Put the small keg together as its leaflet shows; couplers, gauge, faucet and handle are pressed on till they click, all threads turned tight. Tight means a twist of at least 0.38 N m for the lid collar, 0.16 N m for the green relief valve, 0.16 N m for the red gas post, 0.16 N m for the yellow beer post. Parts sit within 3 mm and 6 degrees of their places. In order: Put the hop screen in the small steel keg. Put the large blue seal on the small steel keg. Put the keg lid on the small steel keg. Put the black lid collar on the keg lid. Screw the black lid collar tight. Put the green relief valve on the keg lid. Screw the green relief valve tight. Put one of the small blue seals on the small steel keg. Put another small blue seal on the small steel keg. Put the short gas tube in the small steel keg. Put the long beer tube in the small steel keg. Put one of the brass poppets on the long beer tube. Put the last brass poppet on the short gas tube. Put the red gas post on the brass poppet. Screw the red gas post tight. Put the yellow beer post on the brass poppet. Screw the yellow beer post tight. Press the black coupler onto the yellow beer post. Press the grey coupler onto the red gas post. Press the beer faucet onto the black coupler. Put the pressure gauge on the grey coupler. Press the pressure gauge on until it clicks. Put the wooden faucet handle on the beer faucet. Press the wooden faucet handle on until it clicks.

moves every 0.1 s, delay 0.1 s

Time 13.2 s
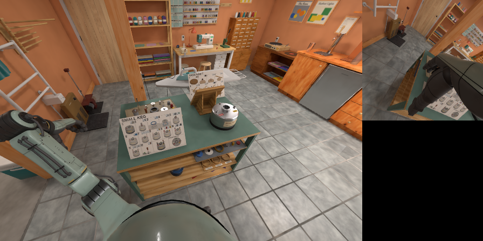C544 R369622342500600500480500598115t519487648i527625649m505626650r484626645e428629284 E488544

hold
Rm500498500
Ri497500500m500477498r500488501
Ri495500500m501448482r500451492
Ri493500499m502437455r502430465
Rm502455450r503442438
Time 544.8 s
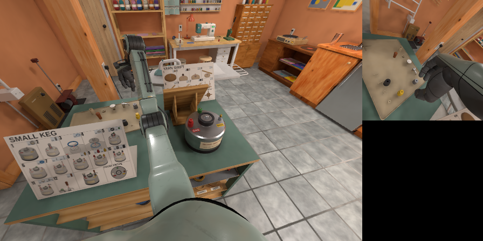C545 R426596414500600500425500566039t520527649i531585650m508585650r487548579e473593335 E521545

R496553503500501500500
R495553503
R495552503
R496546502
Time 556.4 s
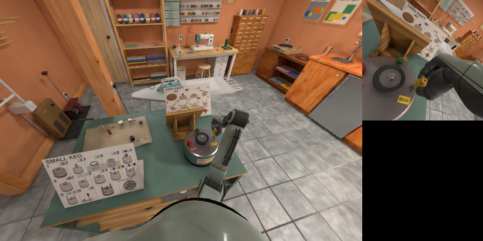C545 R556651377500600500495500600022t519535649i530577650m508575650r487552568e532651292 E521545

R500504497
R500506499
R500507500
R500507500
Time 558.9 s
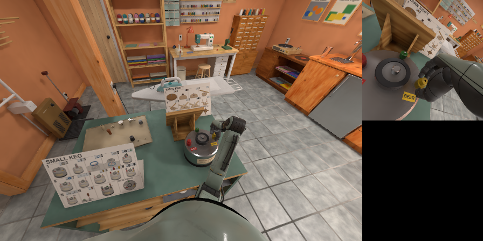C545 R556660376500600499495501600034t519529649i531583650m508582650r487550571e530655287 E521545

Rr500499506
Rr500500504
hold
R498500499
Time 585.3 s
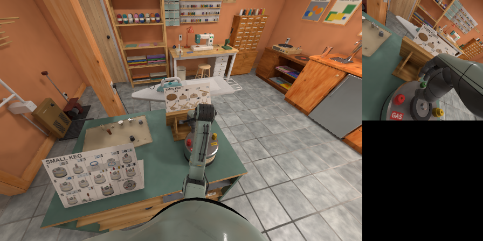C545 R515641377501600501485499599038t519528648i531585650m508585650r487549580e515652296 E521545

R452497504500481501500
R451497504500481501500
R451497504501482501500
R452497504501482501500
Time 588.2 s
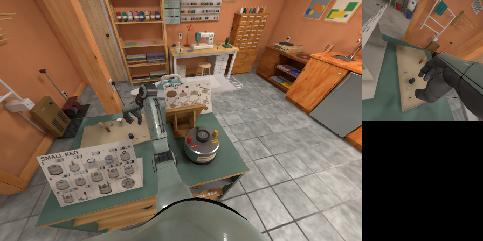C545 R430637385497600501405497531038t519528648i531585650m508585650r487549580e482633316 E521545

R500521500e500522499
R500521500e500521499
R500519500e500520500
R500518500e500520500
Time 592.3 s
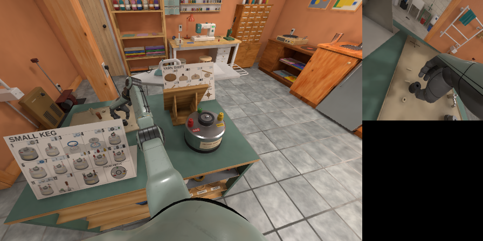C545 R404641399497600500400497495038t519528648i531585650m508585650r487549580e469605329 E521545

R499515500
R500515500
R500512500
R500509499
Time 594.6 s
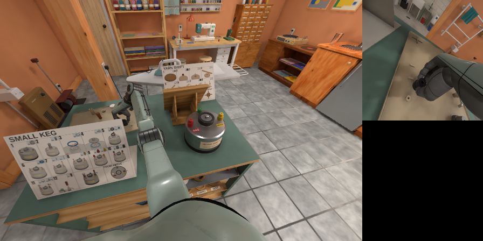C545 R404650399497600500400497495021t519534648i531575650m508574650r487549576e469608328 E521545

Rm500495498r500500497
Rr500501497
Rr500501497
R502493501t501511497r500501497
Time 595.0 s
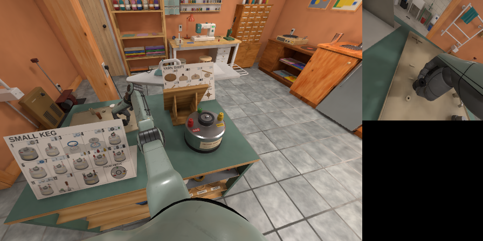C545 R404649399497600500400497495021t519534648i530575650m508574650r487549572e469608328 E521545

R504479502500501500500r500501497
R507466504500502500500i499493498
R511458506500504500500m500494498r500501498
R514455507500504500500r500501499
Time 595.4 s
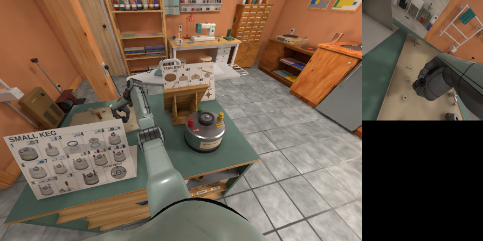C545 R405641400497600500400497497021t519535648i531575650m508574650r487550568e469605329 E521545

R515454508500504500500t502512497
R515455508499504500500m499494497
R515455508499504500500t502513497i499492497
R513459507500504500500
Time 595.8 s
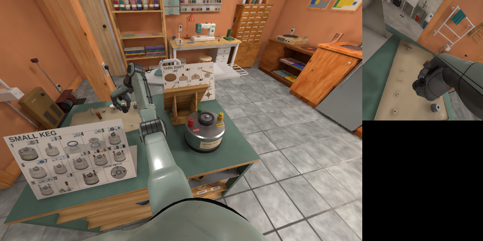C545 R412621404496600500400496503020t519535648i531575650m508574650r487551567e472598333 E521545

R511467506500503500500m500495498
R508475505500502499500
R506481504500502499500
R504488502
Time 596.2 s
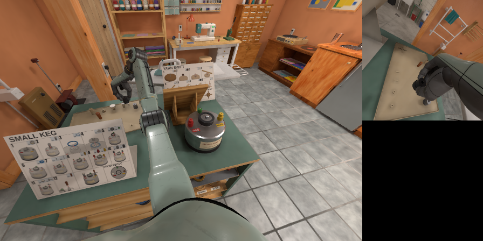C545 R417606407497600501400497508020t519535648i531574650m508573649r487551567e474588336 E521545

hold
R500499500
hold
hold
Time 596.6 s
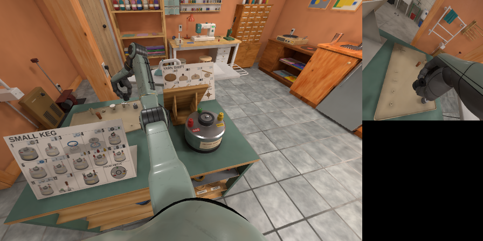C545 R418602407497600501400497509020t519535648i531574650m508573649r487551567e474586337 E521545

B497500497
B489500490
B477500480
R501498498 B465501470
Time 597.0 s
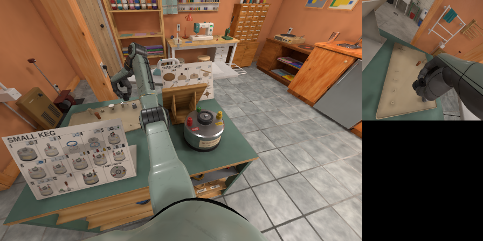C545 R418603407497600500400497509020t519535648i531574650m508573649r487551567e473586337 E521545

B456502462
B451502458
R500500500500501501500 B447502456
B446502455
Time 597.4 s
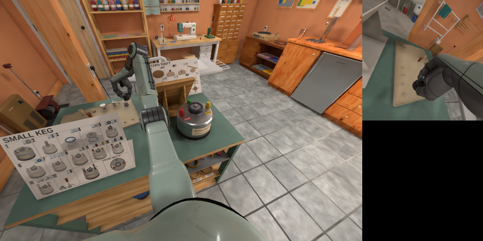C545 R418602407497600501400497509020t519535648i531574650m508573649r487551567e473586340 E521545

R500500499500500500500 B449502457
B455502461
B463501468
B473501478
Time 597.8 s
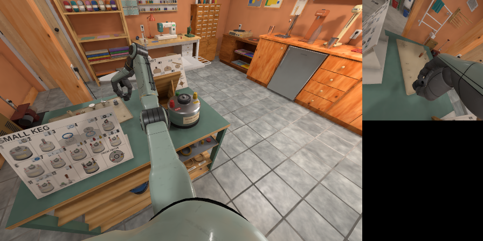C545 R418602408496600501401496510020t519535648i531574650m508573649r487551567e474587339 E521545

R499501501 B484501487
R499500501m500496499
hold
hold
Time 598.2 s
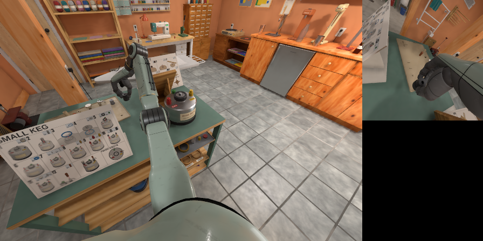C545 R418602407496600501401496510020t519535648i531575650m508573649r487551567e474587337 E521545

hold
hold
hold
hold
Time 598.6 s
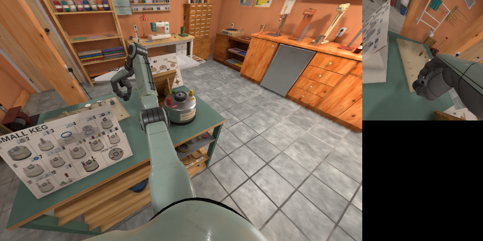C545 R418602407496600500401496510020t519535648i531575650m508573650r487551567e474587337 E521545

R514499505500503500500
R530497509500506500500
R541495512500507500500
R546496513500508500500
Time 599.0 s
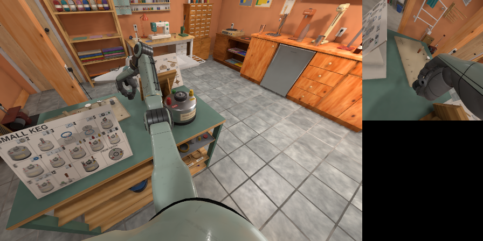C545 R427602410497600501401497516020t519535648i531575650m508573650r487551567e478588338 E521545

R548496514500510500500
R548496514500510500500
R548495514500509500500
R548495514500509499500
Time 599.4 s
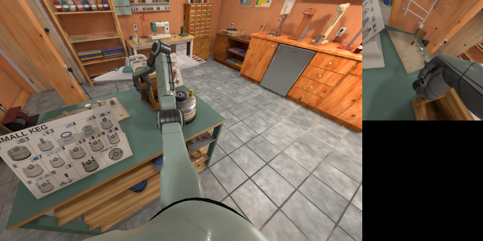C545 R448600416496600501405496530020t519535648i531575650m508573650r487551567e490591340 E521545

R548495514500509499500
R548496514500509500500
R548496515500509500500
R549496515500510500500
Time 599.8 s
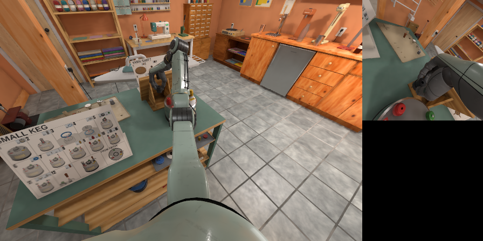C545 R470598423497600502410496543020t519535648i531575650m508573650r487551567e501589341 E521545

R548497514500510499500
R548498514500509499500
R548497514500509500500
R548499514500509500500
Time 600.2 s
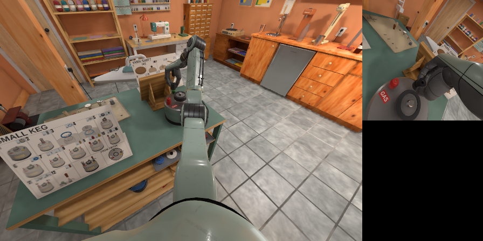C545 R491597429497600502417497556020t519535648i531575650m508573650r487551567e513585342 E521545

R547500514500509499500
R545502513500509499500
R538505511501508499500
R529509509501506500500
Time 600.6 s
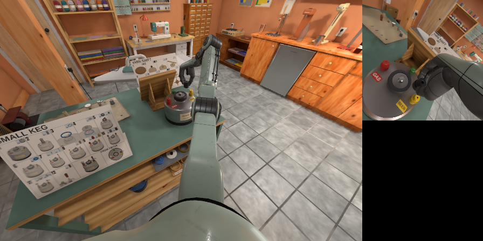C545 R512597435497600501426497567020t519535648i531575650m508573650r487551567e524578342 E521545

R515512505501504500500
R505513502
R500509501
hold
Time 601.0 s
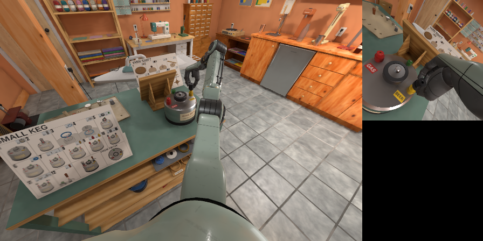C545 R518602437497600502429497570020t519535648i531575650m508573650r487551567e527579341 E521545

R500500499
hold
hold
hold
hold
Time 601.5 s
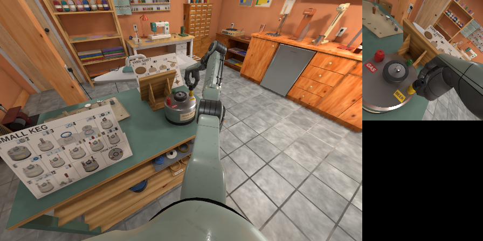C545 R518603437498600502429497570020t519535648i531575650m508573650r487551567e527580341 E521545

hold
R500501499
R500504499
R501506500t503513497i498491498
R501505500
R500505500
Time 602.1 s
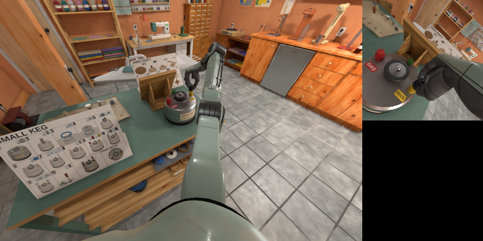C545 R518604437498600502429497570020t519535648i531575650m508573650r487551567e527581340 E521545

R500505500
R500506500
R500507500
hold
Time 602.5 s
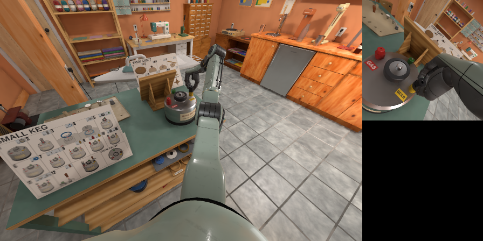C545 R518607437498600502429497570020t520535648i530575650m508573650r487551567e527583340 E521545

R500501500
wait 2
R500502500t502521494i498488496m500494498
R500504500t502526491i498485494m499491496
R499506500t502527491i498484494
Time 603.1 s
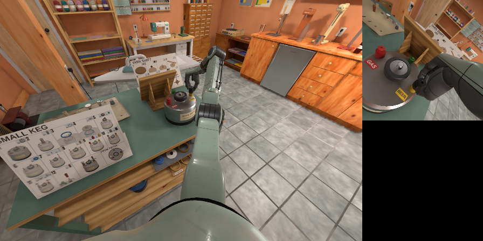C545 R518608437498600502429497570020t520535648i530575650m508573649r487551567e527584340 E521545

R500509500t503528490i498483494m499490496
R500513500m500490497
R500516500
R500520500t503527491i497485495m500488495
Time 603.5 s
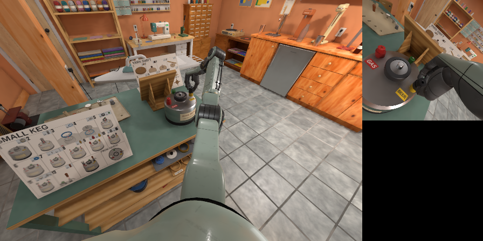C545 R518608437498600504429496570018t519536648i531574650m507572649r487551567e527585341 E521545

R500523500
R500526500
R500528501
R500528501
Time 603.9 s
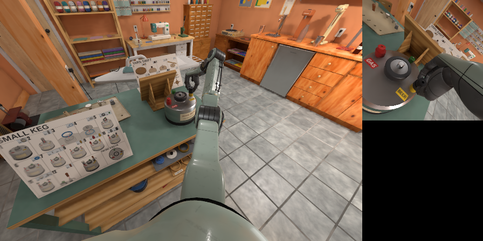C544 R518609438497600505429494570019t519535648i531574650m508572648r487551567e527587341 E521545

R500526500
R500519500
R500511501
R500505500
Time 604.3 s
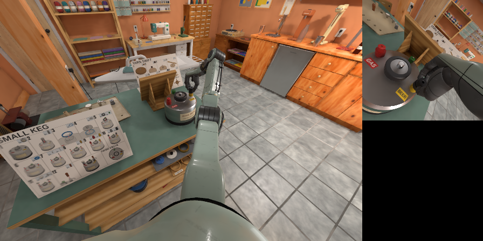C544 R518609438498600505429495570019t519535648i531574650m508572647r487551567e527586341 E521545

R500501500
R500500500
hold
hold
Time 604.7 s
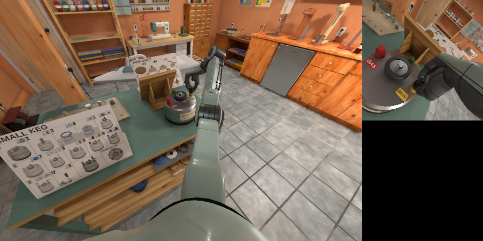C545 R518608437497600503429496570019t519535648i531574650m508572648r487551567e527584340 E521545

Rt501515496i499492498m500494498
Rt500499500i500499500m500499500
Ri500501500m500501500
hold
Rt500500499i500501500m500501500
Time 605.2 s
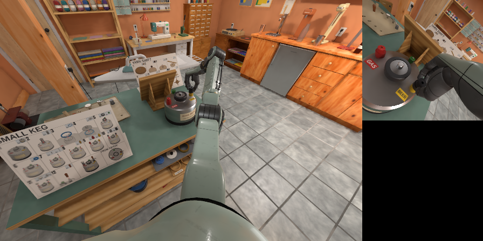C545 R518608437498600503429496570022t519532649i531575650m508572648r487551567e527584340 E521545

Ri500501500m500502500
Rt500496500i499505500m500506501r500500501
Rt500495500i499508499m500510501r500498506
Rt500497501i500506500m500511502r500499506
Rt501500500m500505501r500499507
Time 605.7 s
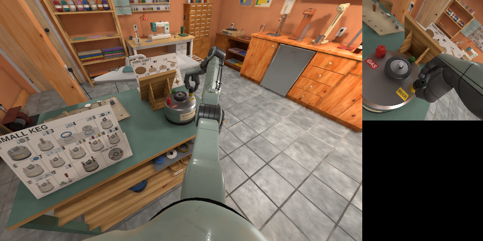C545 R518609437498600502429497570034t519529648i530582650m508581649r487550571e527584340 E521545

Rm500500501r500499506
Ri500499500m500499500r500499505
Rr500499503
hold
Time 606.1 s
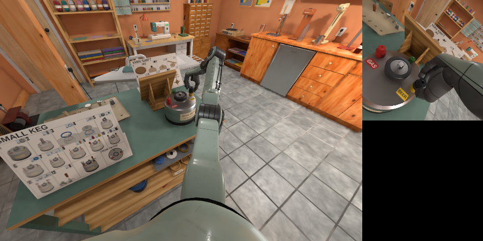C545 R518609437498600502429497570034t520529648i531583650m508583650r487549579e527584340 E521545

hold
R500485500t500498501i500502500m500502500
R497470500
R483465498
R467470496
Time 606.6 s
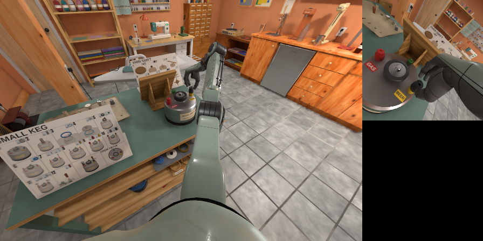C545 R518602437498600502429497570037t520528649i531584650m508584650r487548579e527580341 E521545

R457477496500499500500
R453483496
R452485495
R451486495500499500500
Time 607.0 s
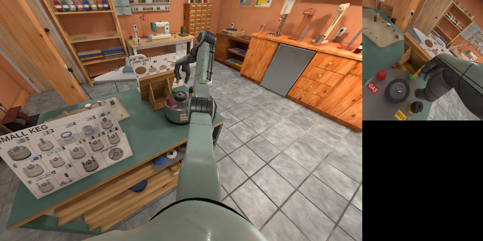C545 R500591435498600503428497570038t520527649i531584650m508585650r487548579e518578342 E521545

R451487495
R450487495499499500500
R451488495
R451488495500499500500
